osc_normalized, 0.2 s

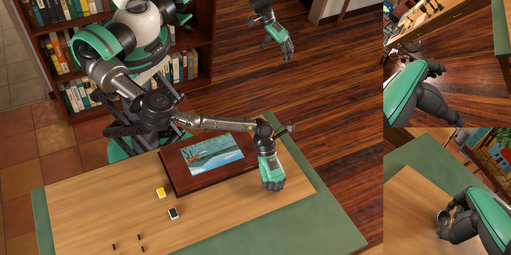R 707 -128 31, 0 0 -100, 85 -53 0, 20, tips 15 21 125, 15 69 126, 6 43 74, -10 40 66, -21 39 60. L 449 342 148, 1 0 -100, -100 -1 -1, 96, tips 15 12 123, 21 -106 124, 4 -106 125, -13 -107 122, -28 -104 102. Base. Camera 813 -750 1075, -35 50 -79, 81 58 0

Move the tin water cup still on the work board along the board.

[-0.011, 0.019, 0.133, 0.000, 0.000, 0.000, 0.91, 0.003, 0.033, -0.008, 0.003, -0.031, -0.010, 0.000, 0.000, -0.010, 0.000, 0.000, -0.013, -0.002, -0.001, -0.009, 0.000, 0.000, 0.000, 0.000, 0.000, 0.000, -1.00, 0.000, 0.000, 0.000, 0.000, 0.000, 0.000, 0.000, 0.000, 0.000, 0.000, 0.000, 0.000, 0.000, 0.000, 0.000, 0.000, 0.000, 0.000]
